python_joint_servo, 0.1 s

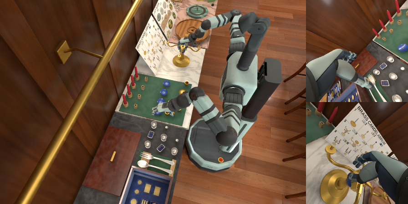R joints 156 77 27 128 56 21 -41, 453 -346 184, 8 3 -100, 99 -12 8, 28, tips 12 19 104, 20 60 106, 5 59 105, -8 34 56. L joints 170 70 47 114 83 -11 -50, 424 369 355, 0 0 -100, -100 -1 0, 81, tips 13 10 103, 18 -89 104, 3 -89 105, -11 -90 102. Torso joints 716. Base. Camera 295 947 1344, 17 -53 -83, -96 -27 -2
right.servo_j([2.729, 1.346, 0.463, 2.239, 0.986, 0.362, -0.708])
right.gripper.move(0.028)
right.move_thumb(0.012, 0.019, 0.104)
right.move_index(0.020, 0.060, 0.106)
right.move_middle(0.005, 0.059, 0.105)
right.move_ring(-0.008, 0.034, 0.056)
left.servo_j([2.969, 1.225, 0.826, 1.997, 1.454, -0.197, -0.876])
left.gripper.move(0.081)
left.move_thumb(0.013, 0.010, 0.103)
left.move_index(0.018, -0.089, 0.104)
left.move_middle(0.003, -0.089, 0.105)
left.move_ring(-0.011, -0.090, 0.102)
torso.move(0.716)
base.move(0.000, 0.000, 0.000)

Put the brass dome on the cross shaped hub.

right.servo_j([2.722, 1.334, 0.489, 2.243, 1.002, 0.352, -0.686])
right.gripper.move(0.030)
right.move_thumb(0.012, 0.017, 0.105)
right.move_index(0.020, 0.062, 0.106)
right.move_middle(0.005, 0.062, 0.105)
left.servo_j([2.969, 1.226, 0.826, 1.997, 1.454, -0.196, -0.876])
